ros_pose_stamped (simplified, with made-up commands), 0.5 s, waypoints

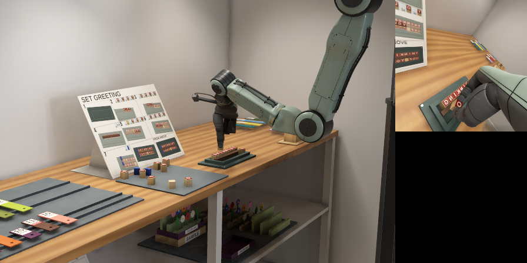R 443 -366 935, 1 1 -100, -21 -98 -1, 6, tips 19 38 149, 21 72 150, 8 54 78, -13 51 69. Base. Camera 586 1801 1419, -3 -98 -20, -100 2 1
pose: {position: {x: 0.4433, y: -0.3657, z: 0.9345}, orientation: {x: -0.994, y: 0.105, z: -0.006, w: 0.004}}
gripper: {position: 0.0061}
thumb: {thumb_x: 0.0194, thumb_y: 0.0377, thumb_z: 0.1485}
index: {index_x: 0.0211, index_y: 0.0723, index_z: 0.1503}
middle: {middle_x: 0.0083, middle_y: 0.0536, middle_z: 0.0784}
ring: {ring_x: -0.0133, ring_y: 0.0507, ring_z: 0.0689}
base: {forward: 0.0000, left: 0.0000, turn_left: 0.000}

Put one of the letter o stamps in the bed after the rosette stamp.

pose: {position: {x: 0.3810, y: -0.4321, z: 0.9206}, orientation: {x: -0.950, y: 0.313, z: 0.002, w: 0.001}}
gripper: {position: 0.0000}
thumb: {thumb_x: 0.0203, thumb_y: 0.0444, thumb_z: 0.1469}
index: {index_x: 0.0220, index_y: 0.0649, index_z: 0.1483}
middle: {middle_x: 0.0083, middle_y: 0.0535, middle_z: 0.0782}
ring: {ring_x: -0.0133, ring_y: 0.0507, ring_z: 0.0688}
base: {forward: 0.0001, left: 0.0000, turn_left: -0.001}
